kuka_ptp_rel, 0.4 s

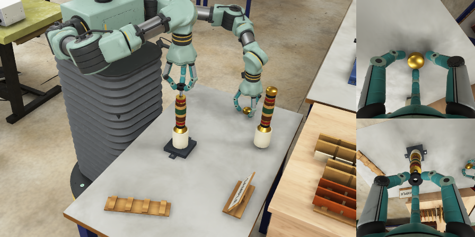R joints 107 24 -83 93 -121 130 144, 489 -92 274, 0 0 -100, 50 87 0, 27, tips 0 -22 146, 19 10 146, -19 10 146. L joints 85 39 -96 83 -122 95 95, 562 256 16, 0 0 -100, 18 98 0, 50, tips 0 33 146, 29 -17 147, -28 -16 147. Torso joints 294. Base. Camera 1112 -852 888, -51 61 -61, 76 65 1

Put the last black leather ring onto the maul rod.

R: PTP_REL {A1 -2.17, A2 0.39, A3 0.05, A4 1.45, A5 -0.87, A6 -1.49, A7 1.56}
R: GRIP(11.7)
L: GRIP(50.2)
